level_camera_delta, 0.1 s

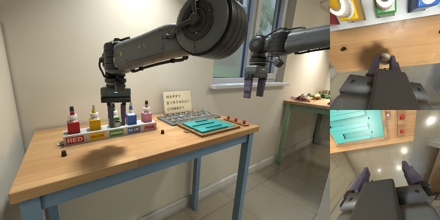R 395 88 730, 0 100 0, 83 0 56, 94. L -165 174 563, 0 100 0, 97 0 23, 29. Base. Camera 269, 0 22 98, 100 -2 0

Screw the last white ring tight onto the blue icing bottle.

R500500500 L502481524500447500493 B500500500
